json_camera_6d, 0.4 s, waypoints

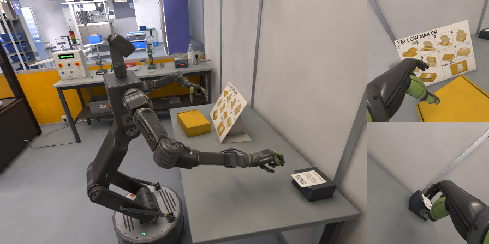R 415 201 931, 74 62 25, 66 -73 -17, 35, tips 15 22 125, 24 72 125, 6 72 125, -10 40 66, -22 39 60. L 111 -165 1478, 26 96 3, -96 26 4, 90, tips 15 6 125, 24 -99 125, 6 -99 125, -10 -40 66, -22 -39 60. Base. Camera 1530, -8 -88 -47
{"right": {"position": [0.415, 0.201, 0.931], "rotation": [-0.077, -0.297, 0.952, 0.663, -0.728, -0.173], "gripper": 0.035, "thumb": [0.015, 0.022, 0.125], "index": [0.024, 0.072, 0.125], "middle": [0.006, 0.072, 0.125], "ring": [-0.010, 0.040, 0.066], "little": [-0.022, 0.039, 0.060]}, "left": {"position": [0.111, -0.165, 1.478], "rotation": [-0.032, 0.039, -0.999, -0.964, 0.261, 0.041], "gripper": 0.090, "thumb": [0.015, 0.006, 0.125], "index": [0.024, -0.099, 0.125], "middle": [0.006, -0.099, 0.125], "ring": [-0.010, -0.040, 0.066], "little": [-0.022, -0.039, 0.060]}, "base": [0.000, 0.000, 0.000]}

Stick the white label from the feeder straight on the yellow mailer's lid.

{"right": {"position": [0.415, 0.230, 0.883], "rotation": [0.007, -0.304, 0.953, 0.601, -0.760, -0.247], "gripper": 0.035, "thumb": [0.015, 0.022, 0.125], "index": [0.024, 0.071, 0.126], "middle": [0.006, 0.072, 0.126], "ring": [-0.010, 0.040, 0.066], "little": [-0.022, 0.039, 0.060]}, "left": {"position": [0.111, -0.165, 1.478], "rotation": [-0.031, 0.039, -0.999, -0.965, 0.261, 0.040], "gripper": 0.090, "thumb": [0.015, 0.006, 0.125], "index": [0.024, -0.099, 0.125], "middle": [0.006, -0.099, 0.125], "ring": [-0.010, -0.040, 0.066], "little": [-0.021, -0.039, 0.060]}, "base": [0.000, 0.000, 0.000]}
